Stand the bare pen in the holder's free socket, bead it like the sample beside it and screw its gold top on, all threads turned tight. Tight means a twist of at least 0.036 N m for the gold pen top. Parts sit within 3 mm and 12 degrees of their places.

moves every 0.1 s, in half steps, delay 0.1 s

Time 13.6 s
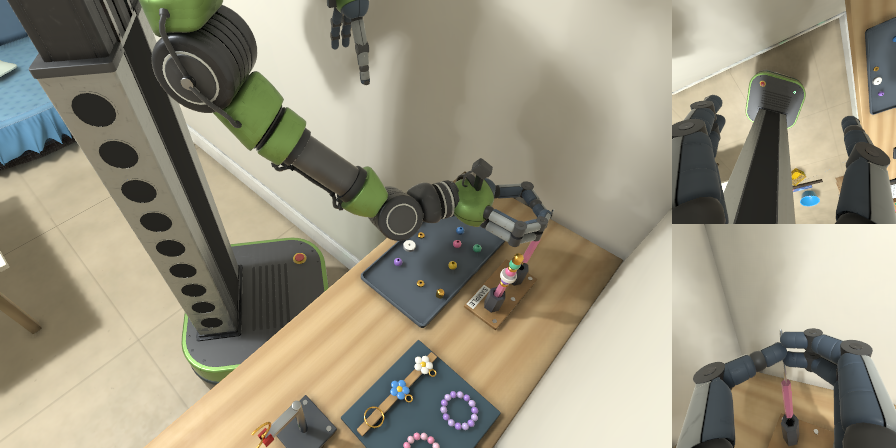C550 R581621353591495460460499408000t500494628i512505630m488505630e461565373 L508603442503600499530498405126t500575645i512426647m488426647e422562491

R498512501
R498512501
R498512501
R498512501
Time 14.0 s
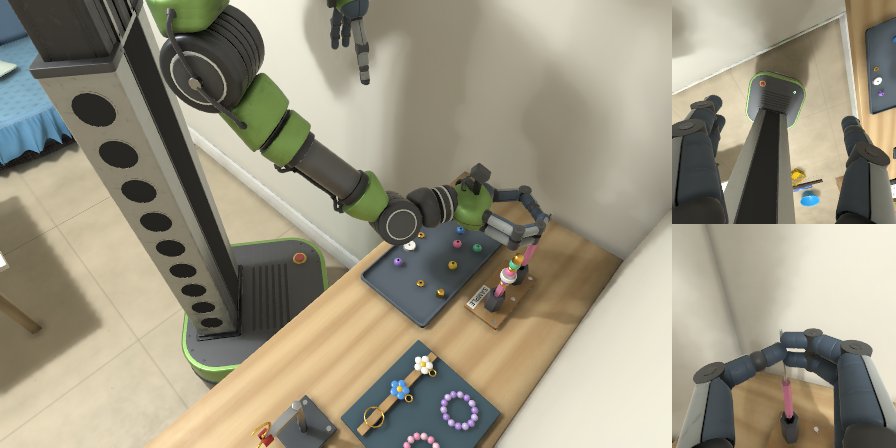C550 R581624353592495460460499408000t500494628i512505630m488505630e464564372 L508603442503600499530498405126t500575645i512426647m488426647e422562491

R498514501
R498512501
R496514501
R498512501
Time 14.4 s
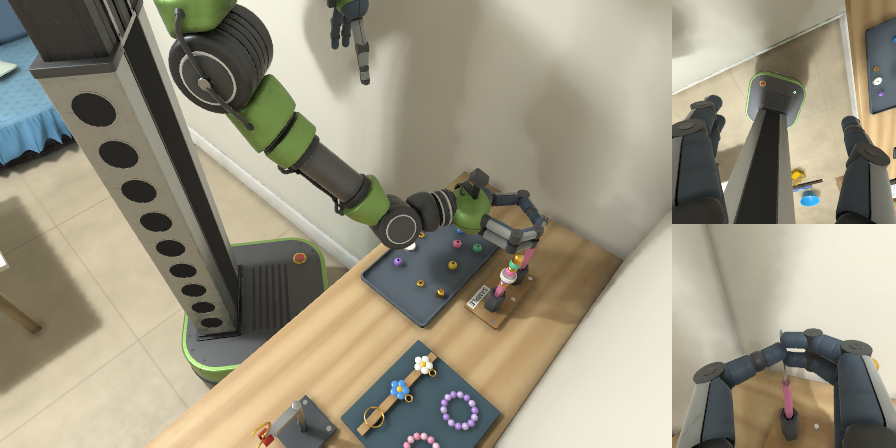C550 R581626353592495460460499408000t500494628i512505630m488505630e467564371 L508603442503600499530498405126t500575645i512426647m488426647e422562491

R498512501500502500500
R498514501500504500500
R496514501500506500500t500504497m500496498
R498512501500506500500
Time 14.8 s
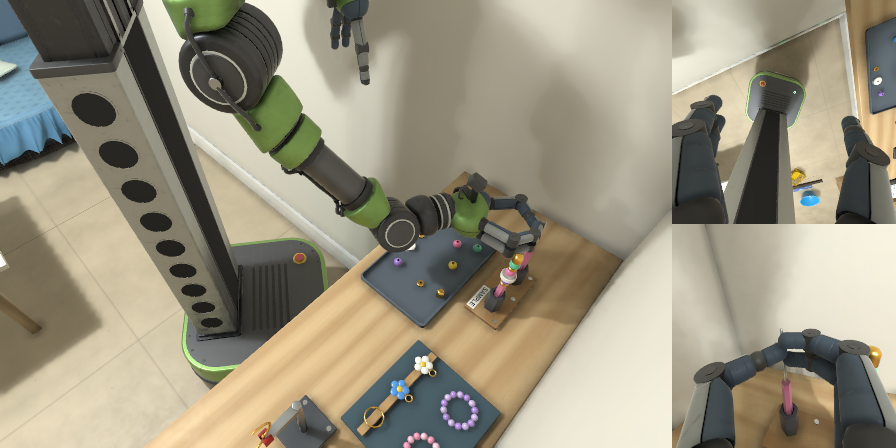C550 R581629353591495458458499409000t500494628i512503629m488506630e470564371 L508603442503600499530498405126t500575645i512426647m488426647e422562491

R498512501500506500500
R498512501t500504498
R498512501500504500500
R498510501
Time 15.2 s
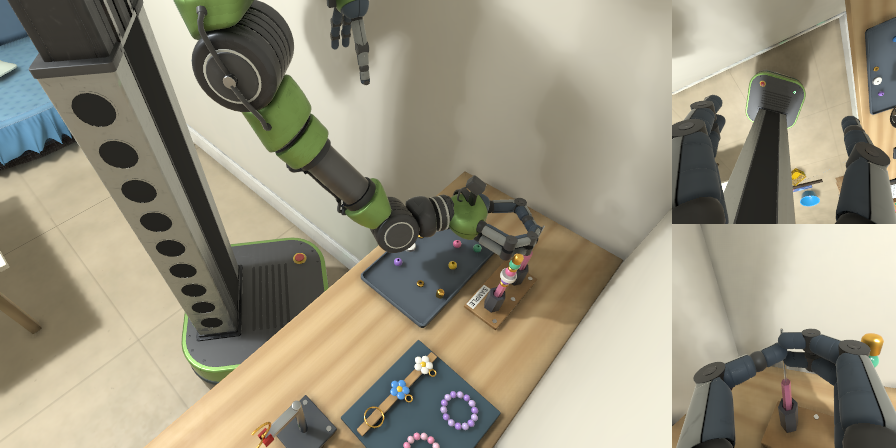C550 R581631353589495456456499410000t500494628i512503629m488506630e474563370 L508603442503600499530498405126t500575645i512426647m488426647e422562491

R498510501
R498508501
R498508501
R498506501
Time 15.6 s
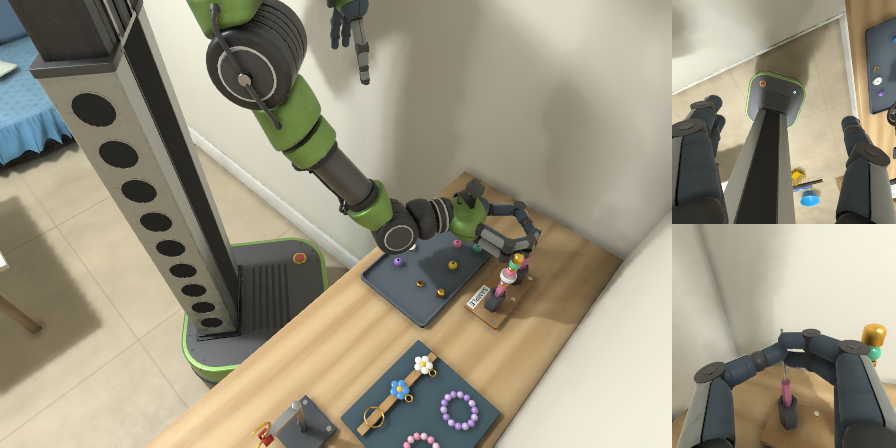C550 R580633353589495455455499411000t500494628i512503629m488506631e479562370 L508603442503600499530498405126t500575645i512426647m488426647e422562491

hold
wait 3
Rt500502499i500499500m500498499
R498500501t500499500i500499500m500499500
Rt500498500i500502500m500502500
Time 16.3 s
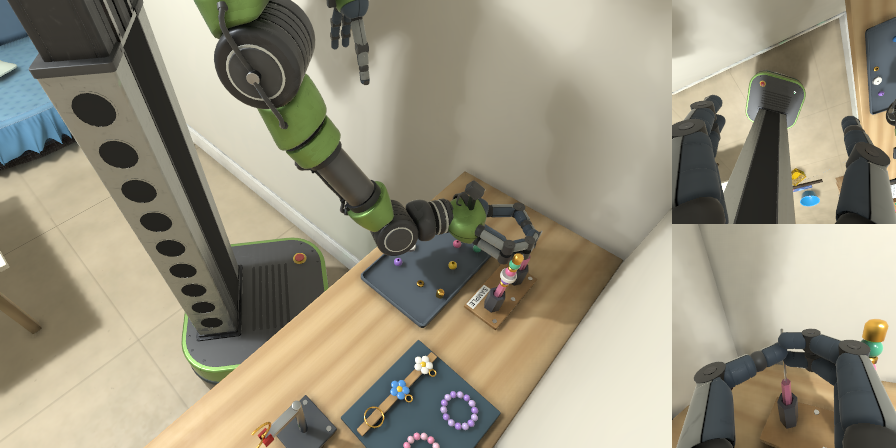C550 R581634353589495455455499411000t500494628i512504630m488506631e480561370 L508603442503600499530498405126t500575645i512426647m488426647e422562491

Rt500497500i500503500m500503500
Rt500490500i500511500m500510500
Rt500488501i500513501m500512500
Rm500509500
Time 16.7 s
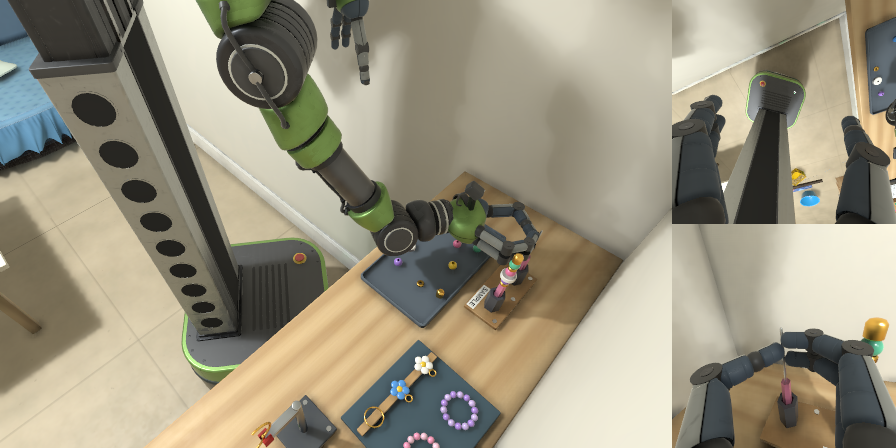C550 R581634353589495455455499411006t500488629i512510630m488511630e481561370 L508603442503600499530498405126t500575645i512426647m488426647e422562491

hold
Ri500503500
hold
R487498506
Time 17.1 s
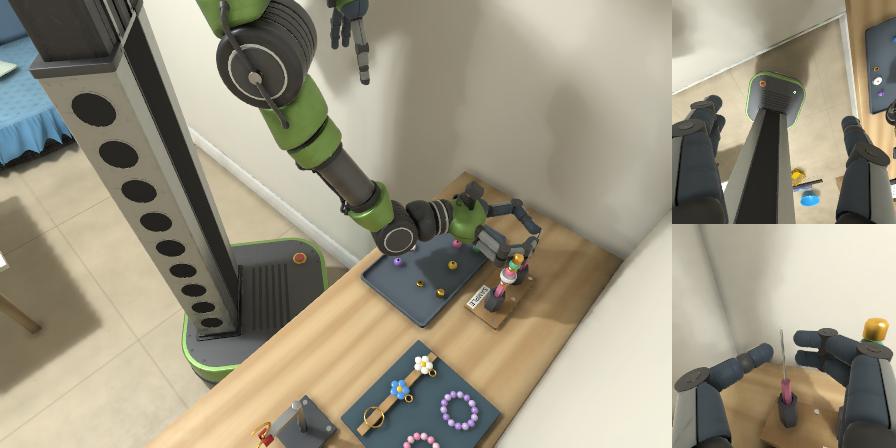C550 R581634353589495455455499411020t500481629i512518630m488518631e481561370 L508603442503600499530498405126t500575645i512426647m488426647e422562491

R469498515499500498500
R452494522508494498500
R445486524522480498500
R449482519535466500500
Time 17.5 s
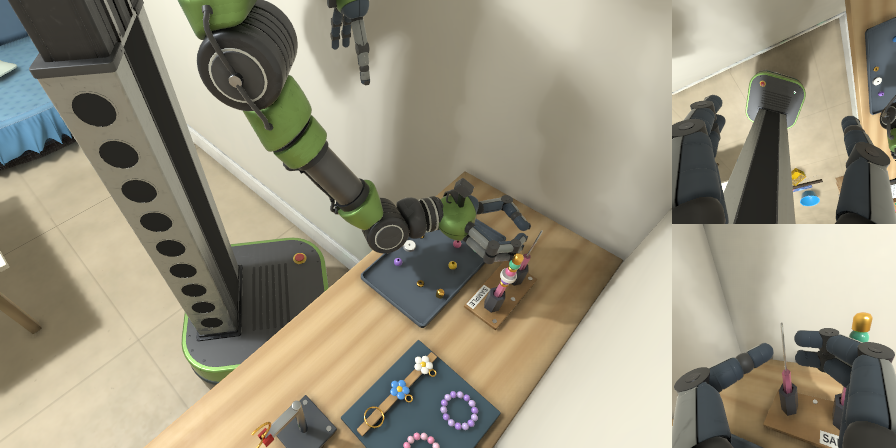C550 R575633356591496458458503409021t500481629i512519630m488518631e470564371 L508603442502600499530498405126t500575645i512426647m488426647e422562491

R458484514539458505500
R467492509538456516500
R469502509532456526500
R467514507528456540500
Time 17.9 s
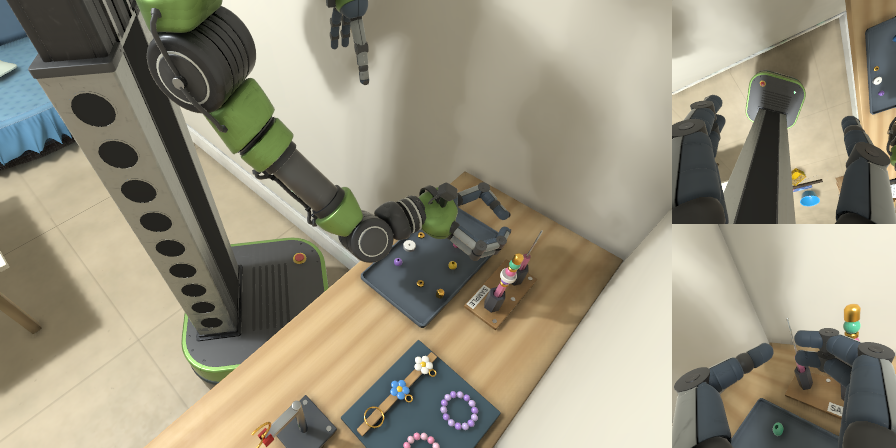C550 R568631359598510483481523404021t500481629i512519630m488518631e458565373 L508603442503600499530498405126t500575645i512426647m488426647e422562491

R462526507523456550500
R455538504518458562500
R448548500511460574500
R441556496503464584500
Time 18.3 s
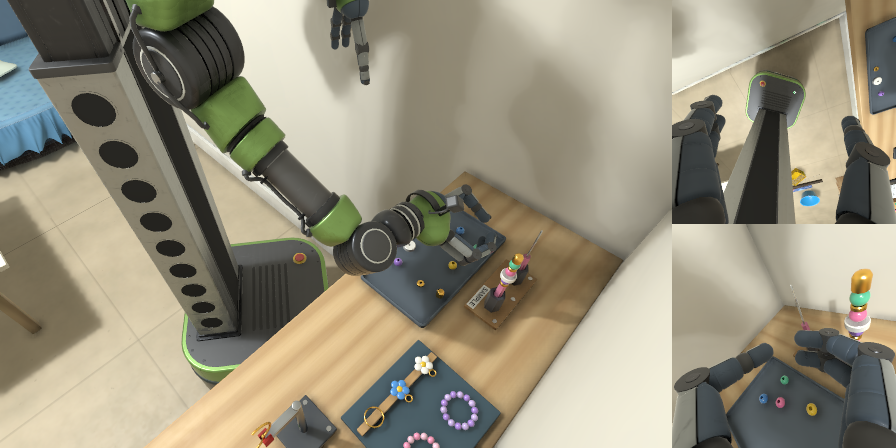C550 R561638361590543511497530405021t500481629i512519630m488518631e455565374 L508603442503600499530498405126t500575645i512426647m488426647e422562491

R432564488496468595500
R424568480489474605500
R413570471481480614500
R413562465476486611500
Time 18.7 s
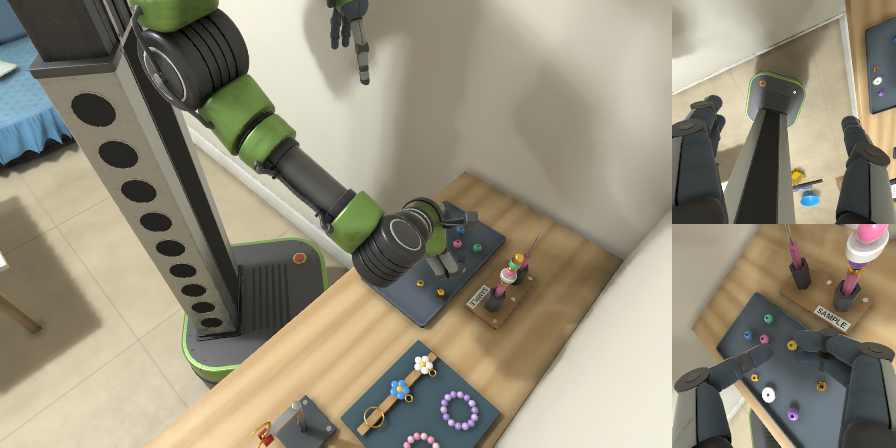C550 R548651358548586520497524403021t500481629i512519630m488518631e459565372 L508603442503600499530498405126t500575645i512426647m488426647e422562491

R421546464474492597500
R442528473479496571500
R467512487487498541500
R486504496
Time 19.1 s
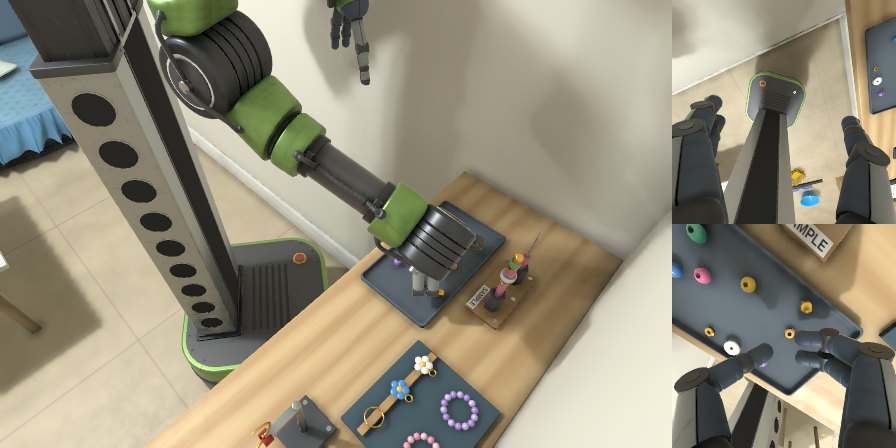C550 R536658353503600509493509401021t500481629i512519630m488518631e466564368 L508603442502600499530498405126t500575645i512426647m488426647e422562491

hold
hold
hold
hold
hold
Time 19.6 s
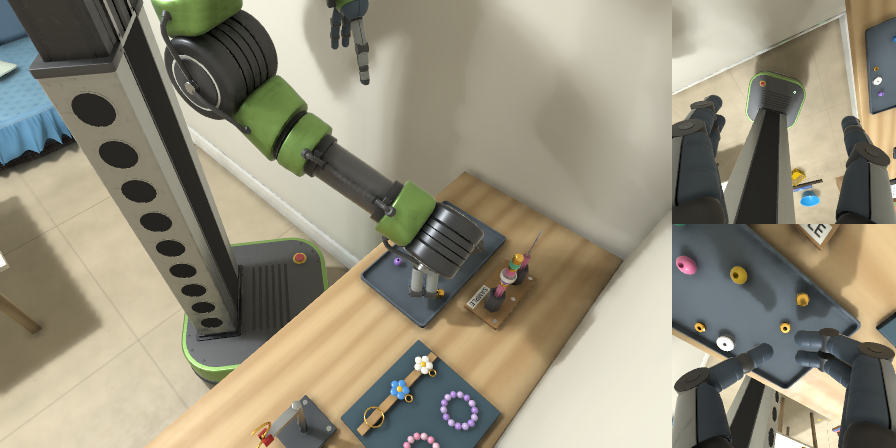C550 R536658352501600508493508401021t500481629i512519630m488518631e467564368 L508603442503600499530498405126t500575645i512426647m488426647e422562491

hold
R499500502
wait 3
R500512500
R502524499498498501500
R502532499
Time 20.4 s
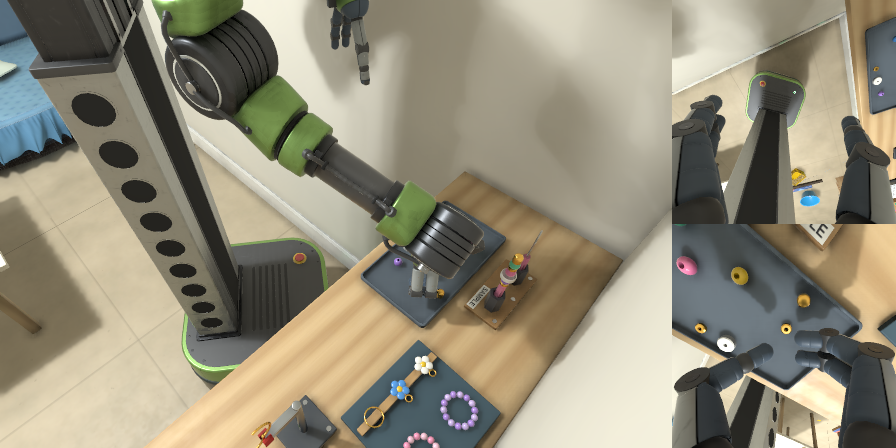C550 R536659353501600508493508401021t500481629i512519630m488518631e468564367 L508603442503600499530498405126t500575645i512426647m488426647e422562491

R500532500
R498526501
R498518501
hold
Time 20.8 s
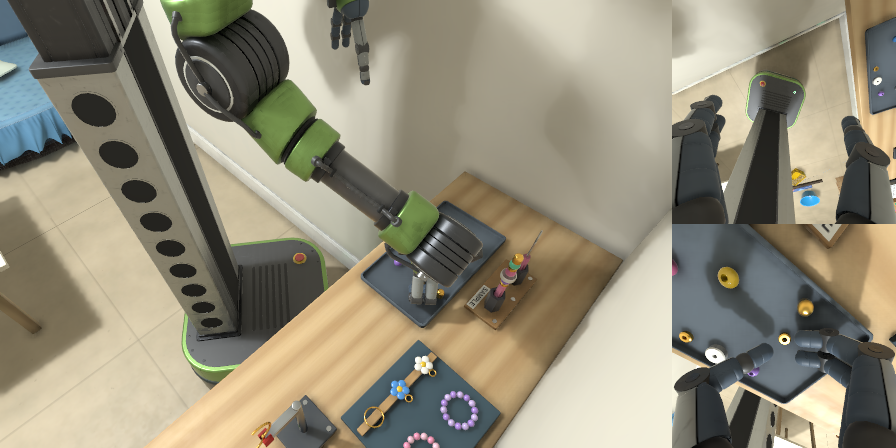C550 R536665353500600508493508401021t500481629i512519630m488518631e471563365 L508603442503600499530498405126t500575645i512426647m488426647e422562491

hold
hold
Rt500504500i500496500m500496500
Rt500505500i500495500m500495500
Rt500505500m500495500
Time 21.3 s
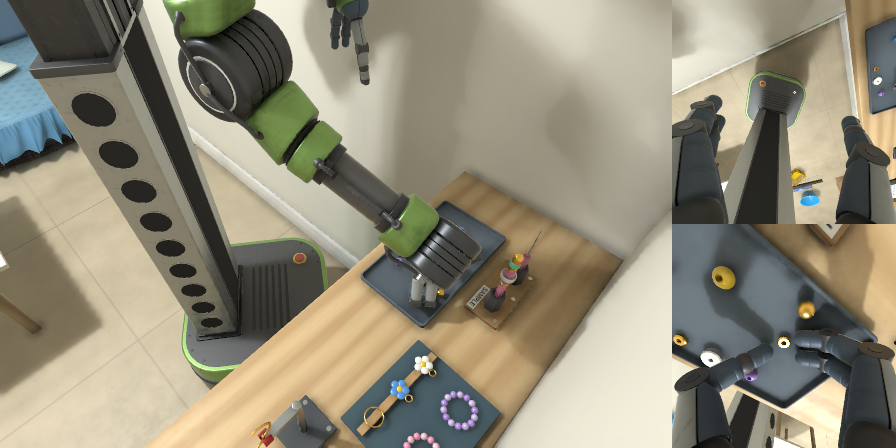C550 R536665352500600508493508400017t500483629i512517630m488516631e472563365 L508603442503600499530498405126t500575645i512426647m488426647e422562491

Rt500505500i500495500m500495500
Rt500505500i500495500m500495500
Rt500505500i500495500m500495500
Rt500505500i500495500m500495500
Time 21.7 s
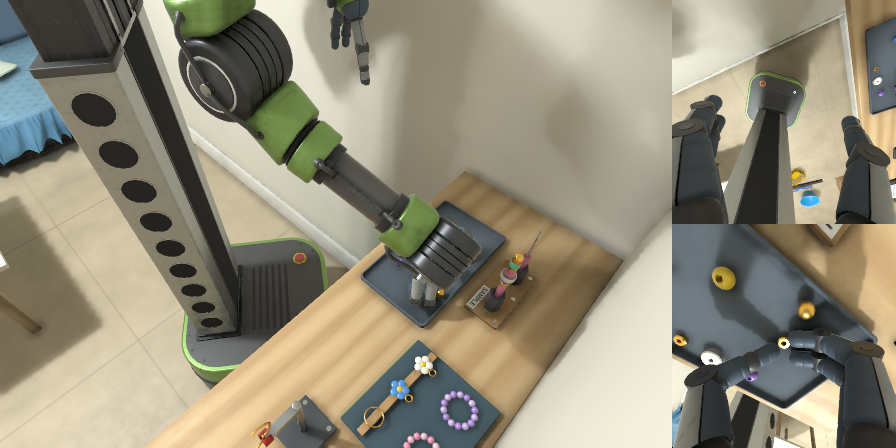C550 R536665352500600508493508400005t500489629i512511631m488510631e472563365 L508603442503600499530498405126t500575645i512426647m488426647e422562491

Rt500499500i500500499m500495500
Rt500501499i500499499m500500499
Rt500503498i500497498m500500499
Rt500504498m500500499
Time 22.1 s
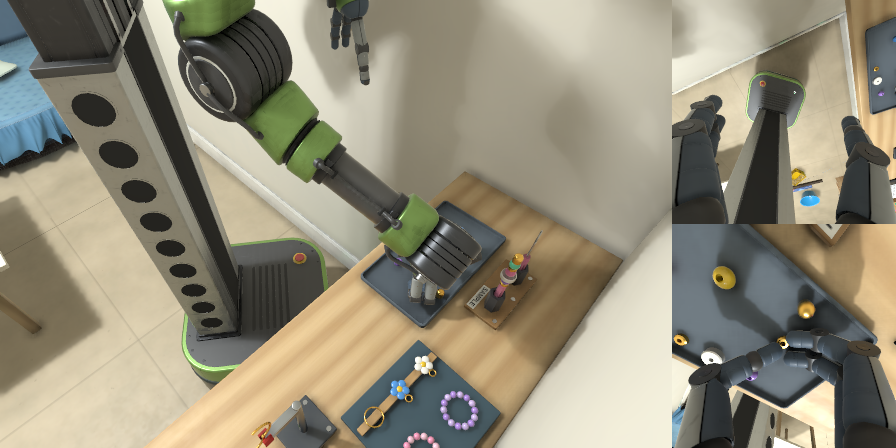C550 R536665353500600508493508400002t500490629i512511631m488507630e472563365 L508603442503600499530498405126t500575645i512426647m488426647e422562491

hold
Ri500496498
hold
hold
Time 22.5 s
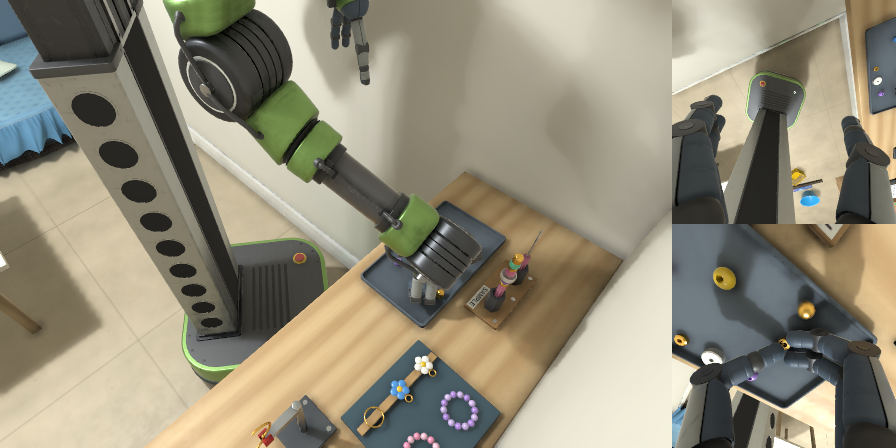C550 R536665353500600508493508400000t500492629i512511631m488507630e472563365 L508603442503600499530498405126t500575645i512426647m488426647e422562491

Rt500501500i500498499
Rt500501500i500499500
Rt500498500i500502500m500502500
Rt500497500i500503500m500503500
Rt500495500i500505500m500505500
Rt500491501i500508500m500509501
Ri500505500m500509501
hold
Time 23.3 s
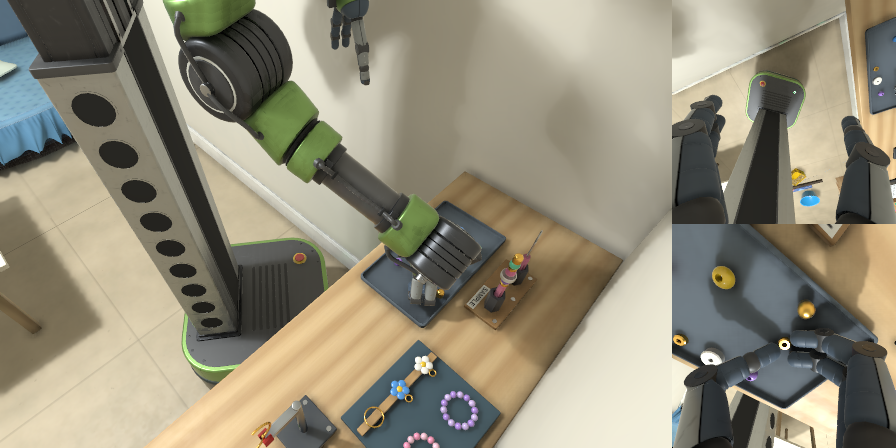C550 R536665352500600508493508400014t500484629i512517631m488514630e472563365 L508603442503600499530498405126t500575645i512426647m488426647e422562491

Rt500497500
hold
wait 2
R494500500
R492500500
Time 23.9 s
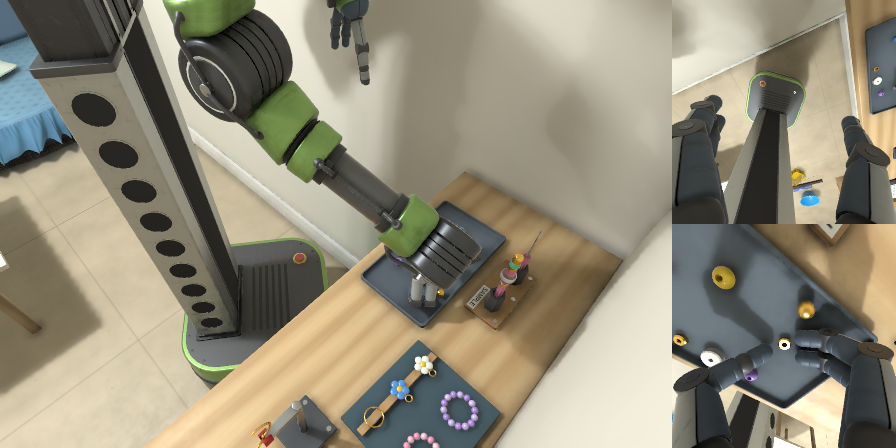C550 R536665352500600508493508400021t500480629i512519631m488518631e472563365 L508603442503600499530498405126t500575645i512426647m488426647e422562491

R492498500
hold
hold
hold
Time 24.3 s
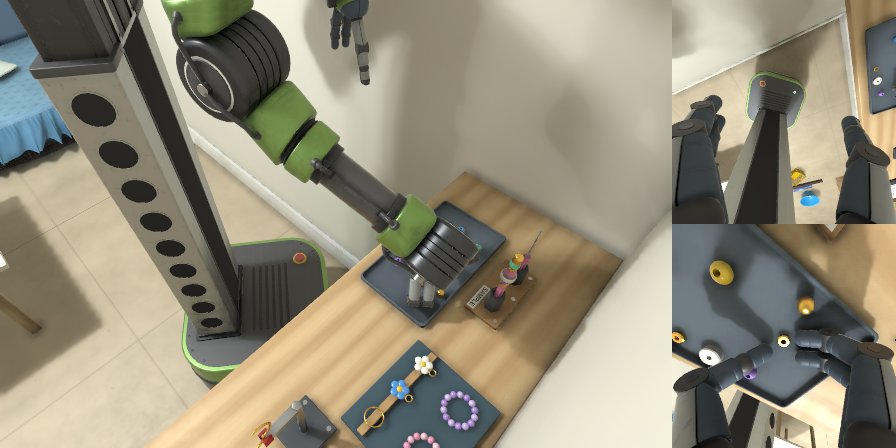C550 R535665352500600508493508401021t500480629i512519631m488518631e471563366 L508603442503600499530498405126t500575645i512426647m488426647e422562491

Rt500504500i500495500m500496500
Rt500505500m500495500
Rt500505500i500494500m500495500
Rt500505500i500494500m500495500
Rt500505500i500494500m500495500
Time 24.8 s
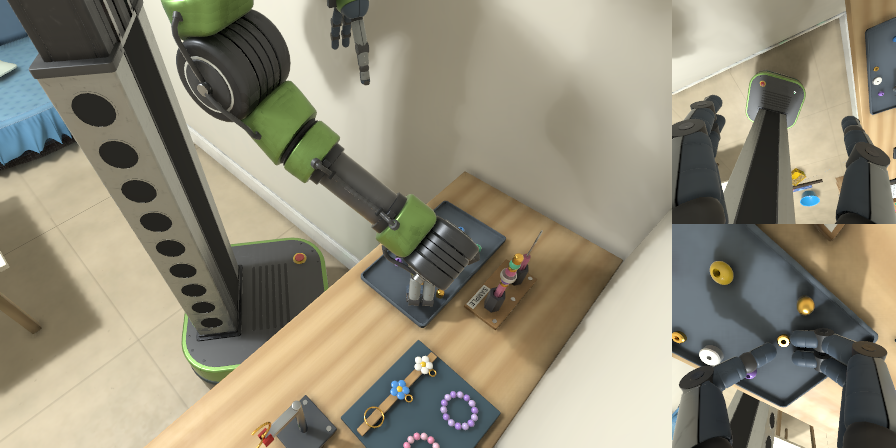C550 R535665352500600508493508400011t500485629i512513631m488513631e471563366 L508603442502600499530498405126t500575645i512426647m488426647e422562491

Rt500505500i500494499m500495500
Rt500505500i500494499m500495500
R498500501t500500499i500499499m500495500
Rt500502498i500498498m500500499
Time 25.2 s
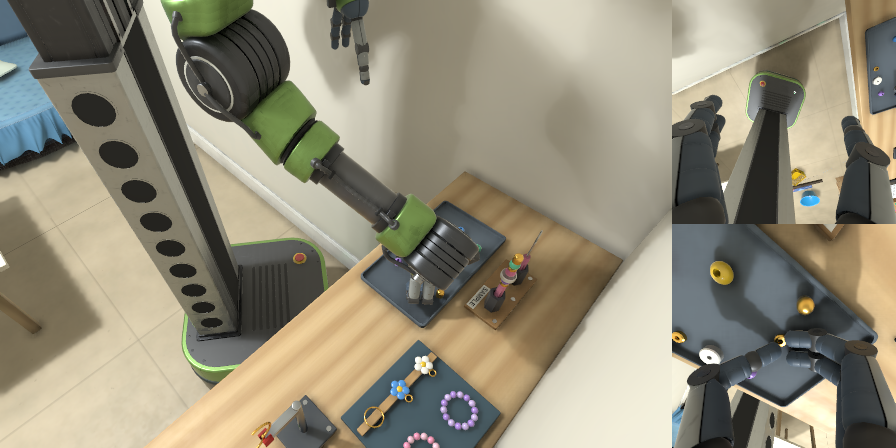C550 R535665352500600508493508401002t500489630i512509632m488508631e471563366 L508603442503600499530498405126t500575645i512426647m488426647e422562491

Rt500504497i500496497m500499498
hold
hold
Rt500502499i500498499
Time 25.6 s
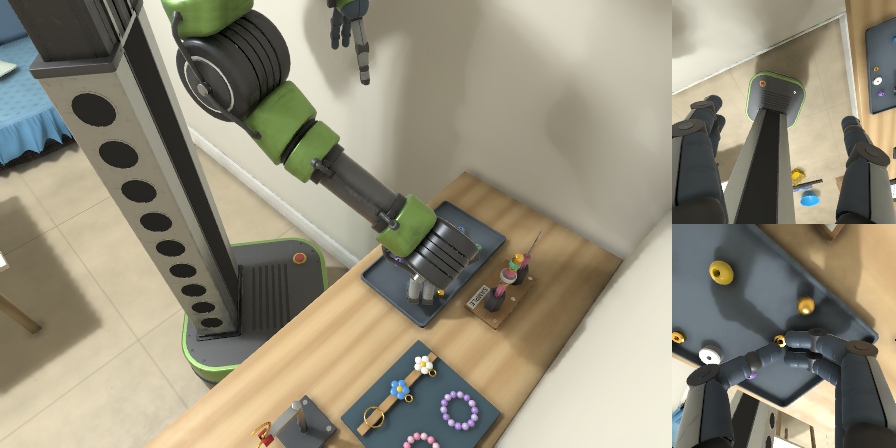C550 R535665352500600507493507400002t500488629i512509631m488506630e471563366 L508603442503600499530498405126t500575645i512426647m488426647e422562491

Rt500499500i500499500m500500501
Rt500498500i500502500m500502501
Rt500497500i500503500m500504501
Rt500496500i500505500m500505500
Rt500493500i500508500m500510500
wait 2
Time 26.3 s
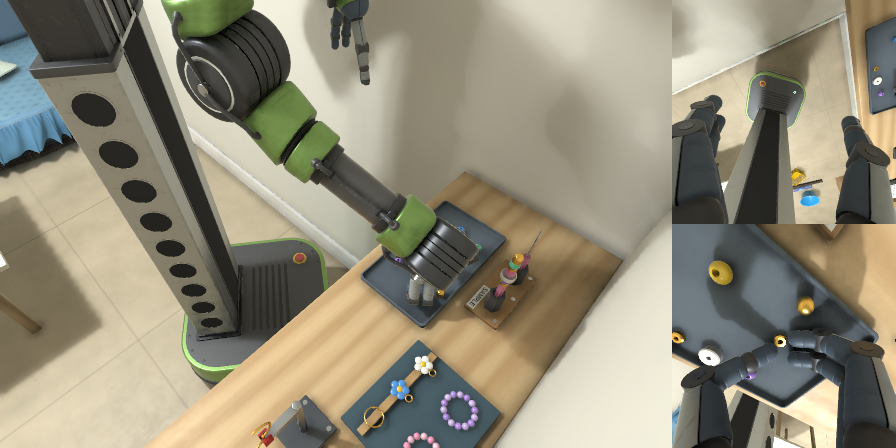C550 R535665352500600508493508400015t500483629i512516631m488514630e471563365 L508603442503600499530498405126t500575645i512426647m488426647e422562491

Rm500503501
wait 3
R499498502502500499500
R499498504
hold
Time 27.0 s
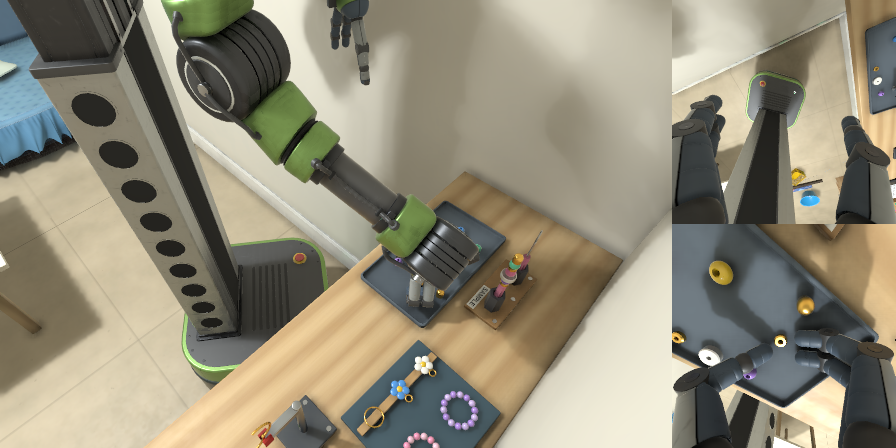C550 R535665353500600508493508401021t500480629i512518631m488518631e471563365 L508603442502600499530498405126t500575645i512426647m488426647e422562491

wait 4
R498498501
hold
hold
Rt500505500i500495500m500495500
R498498501
Rt500505500i500495500m500495500
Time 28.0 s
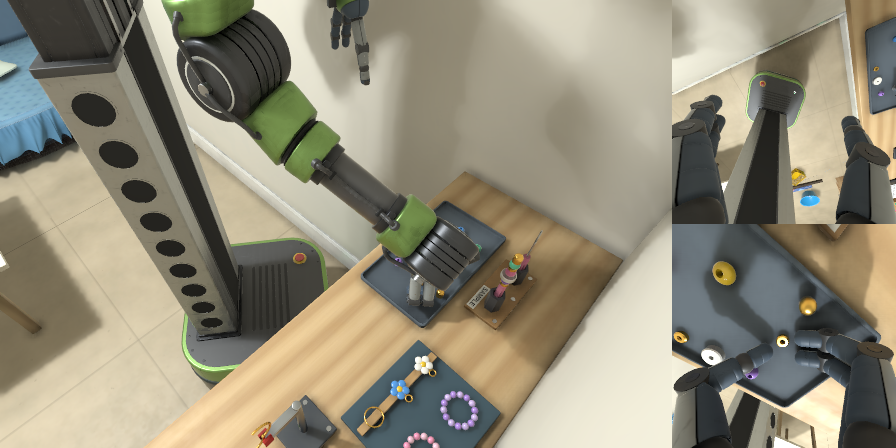C550 R536665353501600508493508401016t500483629i512516631m488516631e471563365 L508603442503600499530498405126t500575645i512426647m488426647e422562491

Rt500505500i500494500m500495500
Rt500505500i500495500m500495500
Rt500505500i500494500m500495500
Rt500505500i500494499m500495499
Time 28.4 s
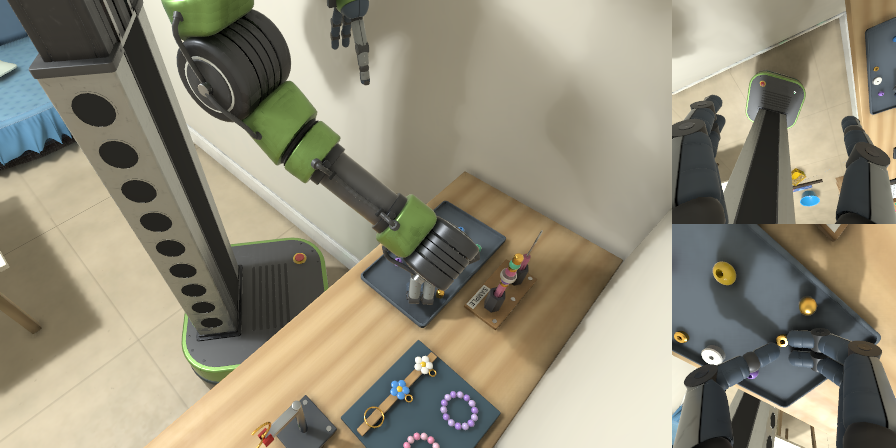C550 R536665353501600508493508401004t500489629i512510631m488510631e471563365 L508603442503600499530498405126t500575645i512426647m488426647e422562491

Rt500501500i500499499m500497500
Rt500502498i500497498m500499499
Rt500503497i500496497m500499499
hold
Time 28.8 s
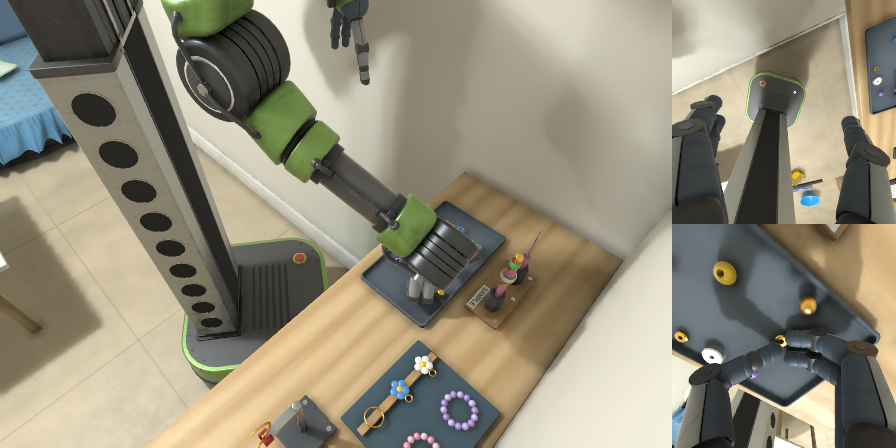C550 R535665353501600508493508401002t500490630i512510631m488506630e471563365 L508603442503600499530498405126t500575645i512426647m488426647e422562491

Rt500504498
R498498501i500495498
hold
hold
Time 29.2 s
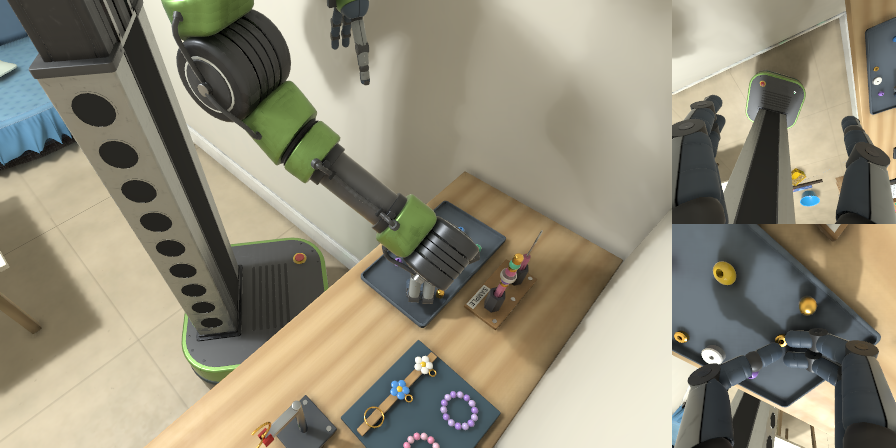C550 R536665353501600508493508401001t500490629i512510631m488506630e471563365 L508603442503600499530498405126t500575645i512426647m488426647e422562491

R498494501
R498486501
R500468500499500498500
R504448501496500493500
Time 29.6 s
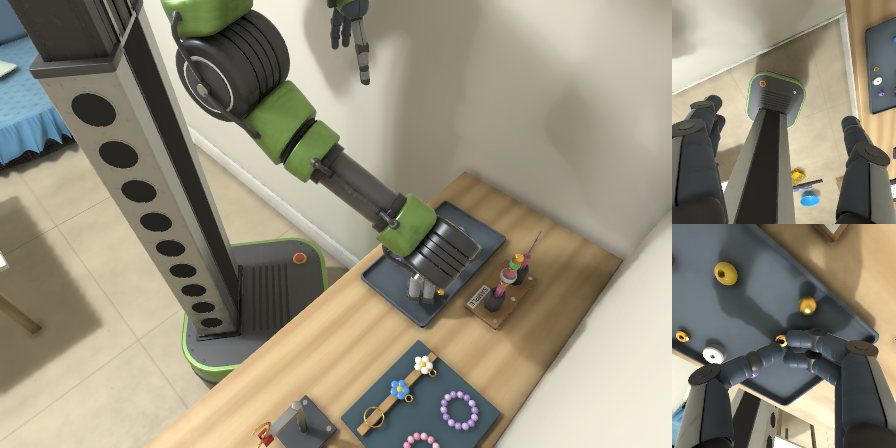C550 R536664353501600508493508401001t500490629i512510632m488506630e470563366 L508603442502600499530498405126t500575645i512426647m488426647e422562491

R524420504490502480500
R545398506484504467500
R565384508482504457500
R577382507482504457500
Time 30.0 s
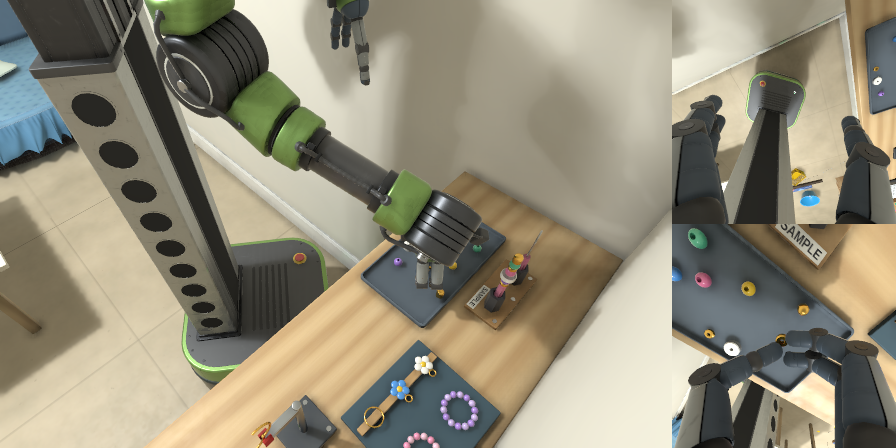C550 R541650353513599502493503400001t500490629i512510632m488506630e459565372 L508603442503600499530498405126t500575645i512426647m488426647e422562491

R590388508486504466500
R602398506494504481500
R616418504504504507500
R626436504513504532500
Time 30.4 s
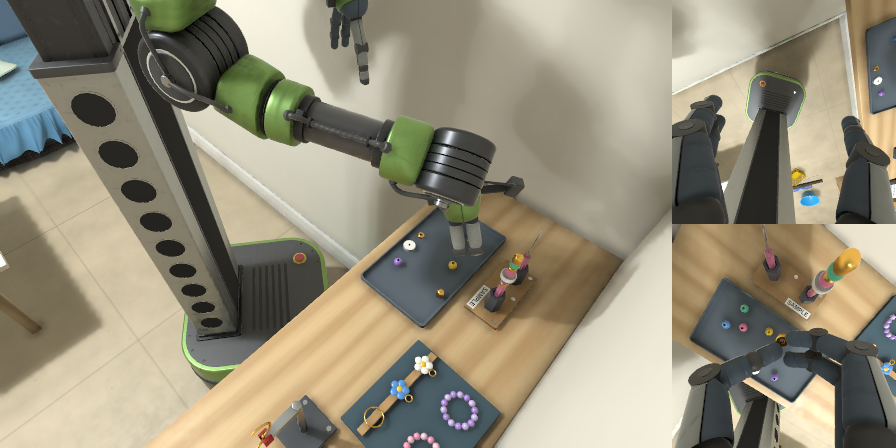C550 R557631354530595494490497401001t500490629i512510632m488506630e463564371 L507603442503600499530498405126t500575645i512426647m488426647e422562491

R617458502517504545500
R594474502518502547500
R555486503512500534500
hold
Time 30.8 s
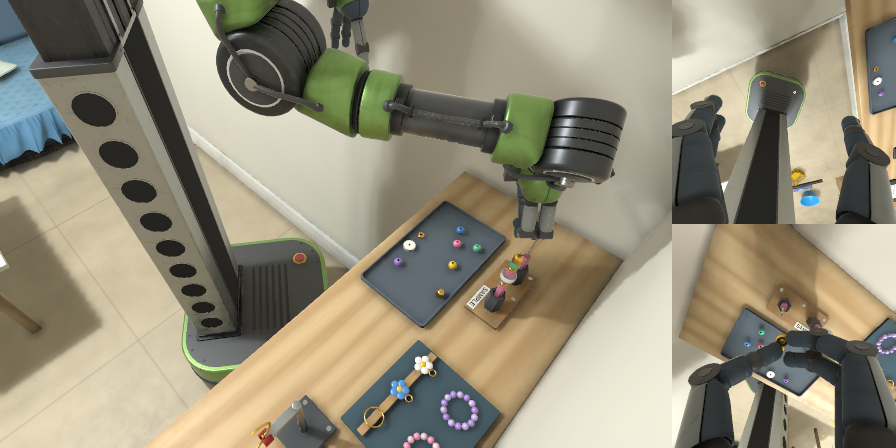C550 R576625355506600503488504401001t500490629i512510632m488506630e492557362 L508603442502600499530498405126t500575645i512426647m488426647e422562491

R501494502502500506500
L492498502
hold
hold
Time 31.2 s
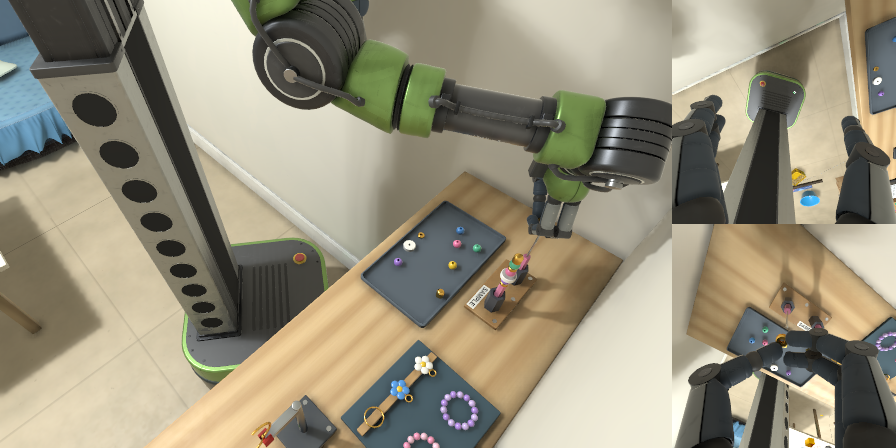C550 R577624355501600505488505401001t500490629i512510632m488506630e494556361 L507603442503600499530498405126t500575645i512426647m488426647e422562492

hold
R501500502
R501500502
hold
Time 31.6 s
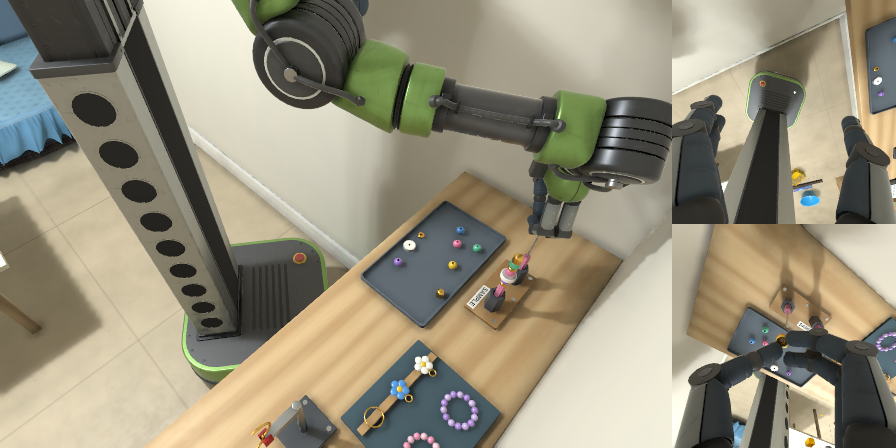C550 R578624355501600505488505401001t500490629i512510632m488506630e494556361 L508603442502600499530498405126t500575645i512426647m488426647e422562491

Rt500503499i500494497
R498498501
hold
hold
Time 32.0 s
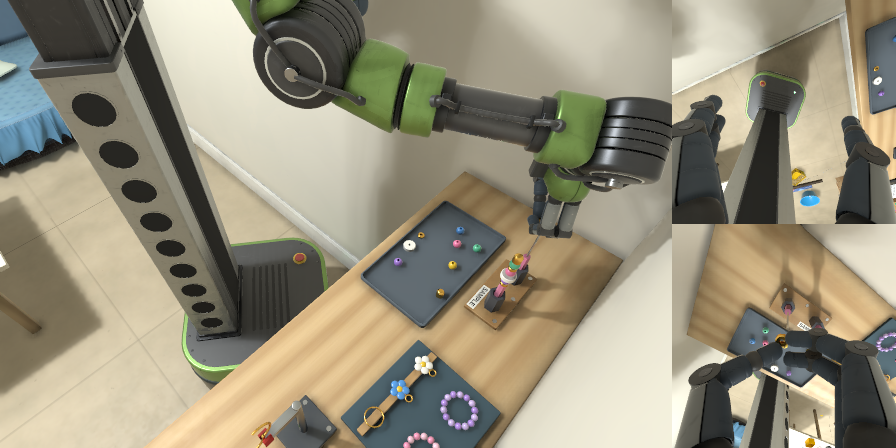C550 R578624355501600505488505401001t500490630i512510632m488506630e494556361 L507603442503600499530498405126t500575645i512426647m488426647e422562492

R503506495498500499500
R505512488
R503514489
R500512494
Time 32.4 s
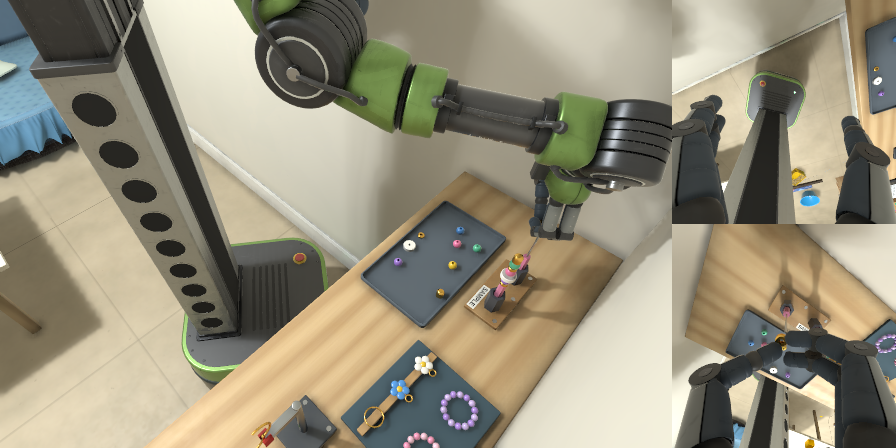C550 R579626354501600504488504401001t500490630i512510632m488506630e495555361 L508603442503600499530498405126t500575645i512426647m488426647e422562491

R498512501499500498500
R498510501
R498510501
R498512501
